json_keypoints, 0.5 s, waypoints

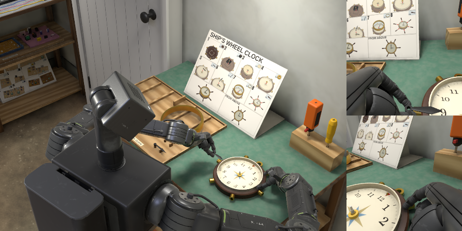R 570 -193 833, -13 66 -74, 98 20 1, 41, tips 17 3 104, 15 75 106, 5 37 61, -8 34 54, -18 33 49. L 548 7 870, 16 -51 -85, -95 -30 0, 1, tips 13 -29 104, 13 -49 106, 5 -37 60, -8 -34 53, -18 -33 48. Base. Camera -530 -652 2054, 61 48 -63, 61 -79 -1
{"right": {"points": [585.6, -272.3, 921.9, 540.8, -199.5, 832.4, 600.1, -187.2, 833.3], "thumb": [16.6, 2.7, 104.3], "index": [14.8, 75.1, 105.7], "middle": [5.3, 36.7, 61.1], "ring": [-8.1, 33.9, 54.1], "little": [-17.8, 32.9, 48.8]}, "left": {"points": [528.6, 67.8, 971.6, 537.6, 3.8, 870.0, 557.6, 10.1, 870.0], "thumb": [12.9, -29.0, 104.5], "index": [13.2, -48.7, 105.7], "middle": [5.5, -36.6, 59.6], "ring": [-8.3, -34.1, 52.8], "little": [-18.1, -33.1, 47.6]}, "base": [0.0, 0.0, 0.000]}

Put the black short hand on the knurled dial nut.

{"right": {"points": [585.8, -271.3, 915.5, 541.2, -198.9, 826.0, 598.2, -186.9, 826.2], "thumb": [11.9, 3.8, 104.6], "index": [12.0, 74.6, 105.7], "middle": [5.3, 36.7, 61.0], "ring": [-8.1, 34.0, 54.7], "little": [-17.2, 32.9, 49.3]}, "left": {"points": [529.4, -37.0, 957.8, 539.2, -101.3, 856.5, 558.3, -95.3, 856.5], "thumb": [13.8, -34.1, 103.1], "index": [14.2, -43.7, 104.4], "middle": [5.5, -36.6, 60.2], "ring": [-8.4, -34.3, 53.0], "little": [-18.1, -33.1, 48.6]}}
